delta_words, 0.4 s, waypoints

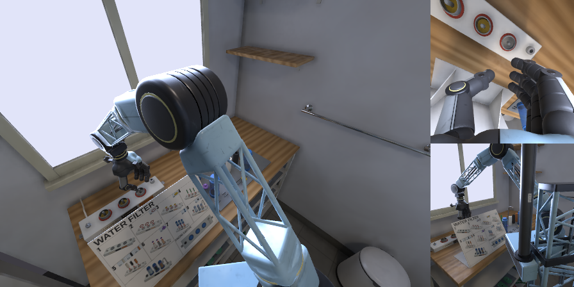R -370 637 478, 6 100 3, 28 -5 96, 31, tips 0 -28 176, 30 26 178, 0 26 178, -30 25 178. Base. Camera 1636, 0 64 77, 100 0 0

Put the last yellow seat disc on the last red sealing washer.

R right 110 up 30 away 30 tipnear 1 cw 25 open 1t500501500i500500500m500500500r500500500 B501500500
